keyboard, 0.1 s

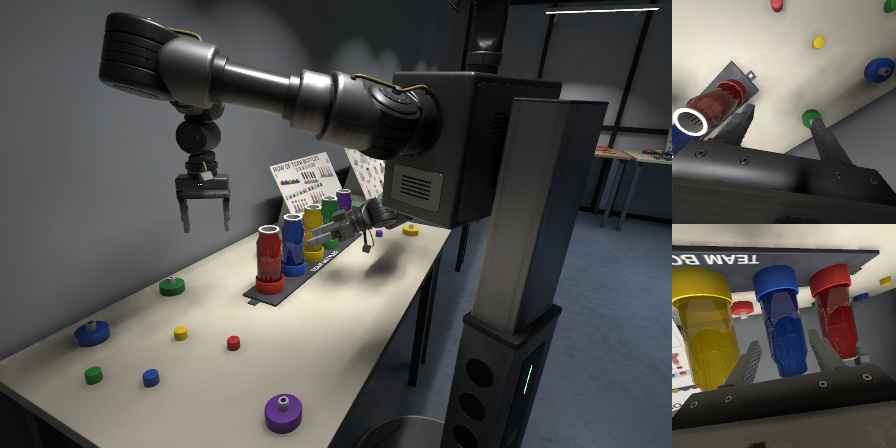R -46 412 1007, -90 43 6, -7 0 -100, 66. L -290 319 822, 1 100 0, -98 1 -20, 79. Base. Camera 537, 2 34 94, 100 -4 0

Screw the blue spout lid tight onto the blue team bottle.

L> a19 f12 s13 q1
